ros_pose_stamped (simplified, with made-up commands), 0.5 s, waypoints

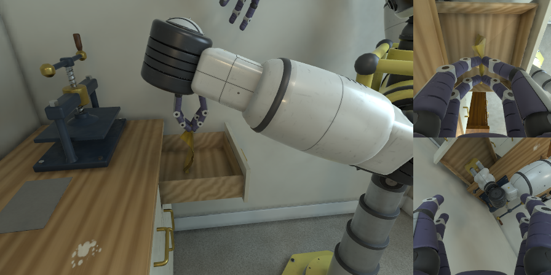R 654 87 1360, 39 42 -82, -20 91 37, 202, tips 29 -117 235, 29 116 235, -29 116 235, -29 -116 235. L 736 240 920, 0 1 -100, -70 -71 -1, 0, tips 30 10 236, 29 -14 236, -29 -13 236, -29 10 236. Camera 82 948 1350, 56 -69 -46, -78 -62 -1
right_pose: {position: {x: 0.6537, y: 0.0868, z: 1.3605}, orientation: {x: -0.059, y: 0.953, z: 0.205, w: 0.216}}
right_gripper: {position: 0.2017}
right_thumb: {thumb_x: 0.0295, thumb_y: -0.1166, thumb_z: 0.2346}
right_index: {index_x: 0.0295, index_y: 0.1165, index_z: 0.2347}
right_middle: {middle_x: -0.0295, middle_y: 0.1165, middle_z: 0.2347}
right_ring: {ring_x: -0.0295, ring_y: -0.1164, ring_z: 0.2347}
left_pose: {position: {x: 0.7356, y: 0.2405, z: 0.9201}, orientation: {x: -0.924, y: 0.381, z: 0.001, w: 0.004}}
left_gripper: {position: 0.0000}
left_thumb: {thumb_x: 0.0298, thumb_y: 0.0104, thumb_z: 0.2360}
left_index: {index_x: 0.0295, index_y: -0.0136, index_z: 0.2362}
left_middle: {middle_x: -0.0295, middle_y: -0.0130, middle_z: 0.2358}
left_ring: {ring_x: -0.0295, ring_y: 0.0098, ring_z: 0.2358}

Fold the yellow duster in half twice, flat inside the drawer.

right_pose: {position: {x: 0.6537, y: 0.0869, z: 1.3603}, orientation: {x: -0.059, y: 0.953, z: 0.205, w: 0.217}}
right_thumb: {thumb_x: 0.0295, thumb_y: -0.1166, thumb_z: 0.2347}
right_index: {index_x: 0.0295, index_y: 0.1163, index_z: 0.2347}
right_middle: {middle_x: -0.0295, middle_y: 0.1163, middle_z: 0.2347}
right_ring: {ring_x: -0.0295, ring_y: -0.1163, ring_z: 0.2347}
left_pose: {position: {x: 0.7014, y: 0.2058, z: 0.8746}, orientation: {x: -0.924, y: 0.382, z: 0.000, w: 0.001}}
left_thumb: {thumb_x: 0.0296, thumb_y: -0.0003, thumb_z: 0.2316}
left_index: {index_x: 0.0295, index_y: 0.0014, index_z: 0.2302}
left_middle: {middle_x: -0.0295, middle_y: 0.0015, middle_z: 0.2300}
left_ring: {ring_x: -0.0295, ring_y: -0.0034, ring_z: 0.2299}
